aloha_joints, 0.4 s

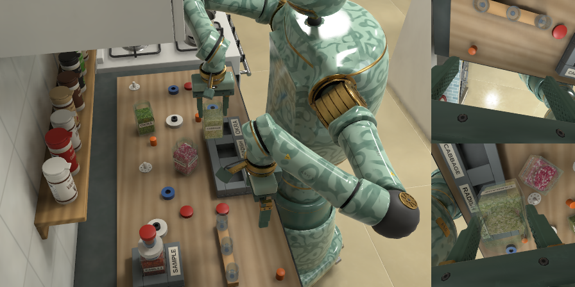R joints 114 3 -90 102 -106 105 -21, 346 62 230, 1 0 -100, 100 -6 1, 58. L joints 144 92 -115 131 157 -138 94, 301 397 239, -1 0 -100, 0 -100 0, 110. Torso joints 351. Base. Camera 499 969 1037, -12 -69 -71, -98 18 0
[2.515, 1.606, -2.015, 2.283, 2.738, -2.417, 1.645, 1.00, 1.988, 0.047, -1.579, 1.772, -1.856, 1.837, -0.372, 0.53, 0.351, 0.000, 0.000, 0.000]

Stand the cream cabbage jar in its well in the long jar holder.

[2.515, 1.606, -2.015, 2.283, 2.738, -2.416, 1.644, 1.00, 1.905, -0.207, -1.619, 1.652, -1.908, 1.757, -0.254, 0.37, 0.351, 0.000, 0.000, 0.000]
